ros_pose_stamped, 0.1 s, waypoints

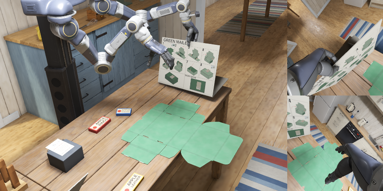R 489 -67 339, 0 0 -100, 100 0 0, 96, tips 15 -12 123, 21 106 124, 4 106 125, -13 107 122, -28 104 102. L 582 331 300, -17 -37 -91, -59 -70 39, 0, tips 15 -41 124, 25 -55 124, 1 -51 124, -12 -48 120, -27 -52 109. Base. Camera 799 -1385 959, -25 83 -50, 96 26 -6
right_pose: {position: {x: 0.4886, y: -0.0674, z: 0.3386}, orientation: {x: -0.707, y: -0.707, z: 0.001, w: 0.000}}
right_gripper: {position: 0.0960}
right_thumb: {thumb_x: 0.0149, thumb_y: -0.0120, thumb_z: 0.1231}
right_index: {index_x: 0.0211, index_y: 0.1056, index_z: 0.1242}
right_middle: {middle_x: 0.0039, middle_y: 0.1063, middle_z: 0.1253}
right_ring: {ring_x: -0.0126, ring_y: 0.1067, ring_z: 0.1216}
right_little: {little_x: -0.0282, little_y: 0.1043, little_z: 0.1022}
left_pose: {position: {x: 0.5817, y: 0.3315, z: 0.2999}, orientation: {x: 0.922, y: -0.326, z: -0.019, w: 0.207}}
left_gripper: {position: 0.0000}
left_thumb: {thumb_x: 0.0150, thumb_y: -0.0411, thumb_z: 0.1239}
left_index: {index_x: 0.0250, index_y: -0.0545, index_z: 0.1239}
left_middle: {middle_x: 0.0014, middle_y: -0.0510, middle_z: 0.1241}
left_ring: {ring_x: -0.0124, ring_y: -0.0482, ring_z: 0.1198}
left_little: {little_x: -0.0272, little_y: -0.0519, little_z: 0.1093}
base: {forward: 0.0000, left: 0.0000, turn_left: 0.000}

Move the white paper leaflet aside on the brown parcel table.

right_pose: {position: {x: 0.4892, y: -0.0671, z: 0.3383}, orientation: {x: -0.707, y: -0.707, z: 0.001, w: 0.000}}
left_pose: {position: {x: 0.5847, y: 0.3466, z: 0.2789}, orientation: {x: 0.928, y: -0.293, z: -0.032, w: 0.227}}
left_thumb: {thumb_x: 0.0093, thumb_y: -0.0743, thumb_z: 0.1052}
left_index: {index_x: 0.0201, index_y: -0.0366, index_z: 0.1149}
left_middle: {middle_x: 0.0053, middle_y: -0.0392, middle_z: 0.1174}
left_ring: {ring_x: -0.0104, ring_y: -0.0421, ring_z: 0.1157}
left_little: {little_x: -0.0280, little_y: -0.0528, little_z: 0.1093}
base: {forward: -0.0001, left: -0.0001, turn_left: 0.000}
